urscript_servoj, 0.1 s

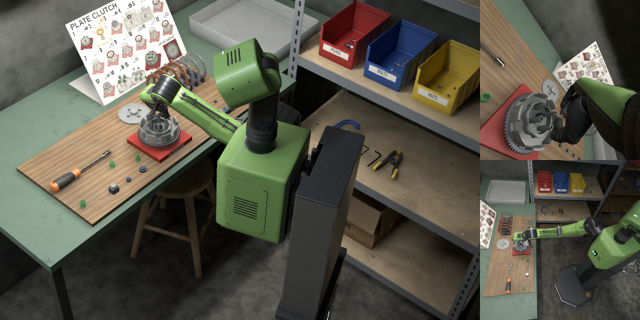R joints 19 32 110 -98 13, 513 -413 986, -12 -37 -92, 93 -38 3, 13, tips 17 27 107, 18 67 108, 6 44 74, -10 40 66. Torso joints 743. Base. Camera -255 1018 2317, 24 -69 -69, -93 -36 4
servoj([0.3285, 0.5645, 1.9199, -1.7094, 0.2208])
rq_move(219)
set_thumb([0.017, 0.027, 0.107])
set_index([0.018, 0.067, 0.108])
set_middle([0.006, 0.044, 0.074])
set_ring([-0.010, 0.040, 0.066])
set_torso([0.743])
set_base([0.000, 0.000, 0.0000])

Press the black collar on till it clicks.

servoj([0.3266, 0.5612, 1.9281, -1.7117, 0.2145])
rq_move(220)
set_index([0.018, 0.066, 0.108])
set_base([0.000, 0.000, -0.0001])
